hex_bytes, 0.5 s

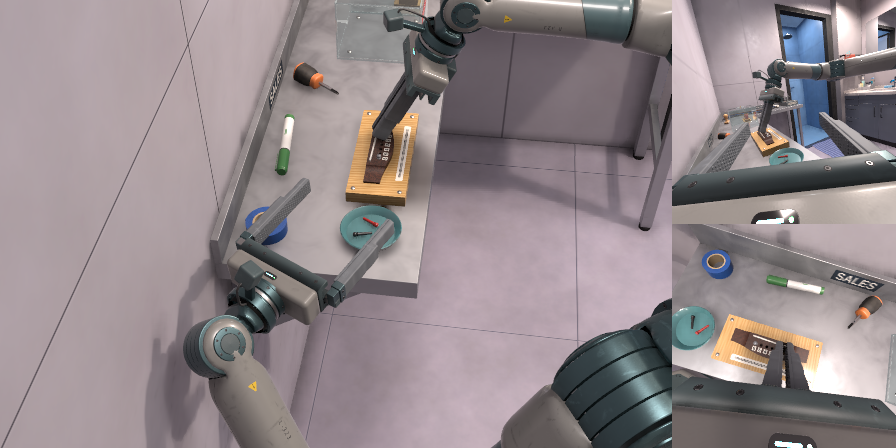R 37 969 1137, -46 89 0, 0 0 100, 6. L -24 891 878, 59 -8 80, 80 0 -60, 128. Camera 1014, -3 72 69, 100 4 0

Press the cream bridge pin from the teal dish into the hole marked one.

80B8027F47E97FA7FDDFE8018048067FF800800000
